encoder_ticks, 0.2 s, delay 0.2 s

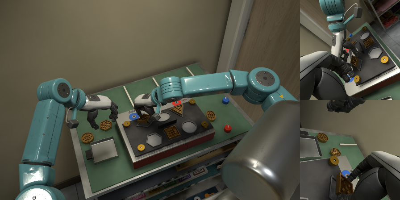R joints 116 -2 -94 74 75 -64 51, 574 131 957, 0 0 -100, 85 52 0, 17, tips 15 24 124, 15 68 125, 7 44 63. L joints 122 58 -87 82 124 -84 -46, 542 286 1045, 1 1 -100, -26 97 0, 46, tips 15 -16 125, 24 -77 126, 6 -77 126. Torso joints 187. Base. Camera 14 309 1683, 64 -23 -73, -37 -93 -3
3373,2021,984,2892,2905,1317,2630,17,15,24,124,15,68,125,7,44,63,3441,2704,1056,2985,3464,1094,1527,46,15,-16,125,24,-77,126,6,-77,126,187,0,0,2048

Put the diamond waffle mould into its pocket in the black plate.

3371,2024,981,2899,2900,1320,2636,2,16,34,122,16,56,123,7,44,63,3441,2705,1056,2986,3464,1094,1527,46,15,-16,125,24,-78,126,6,-77,126,188,0,0,2048
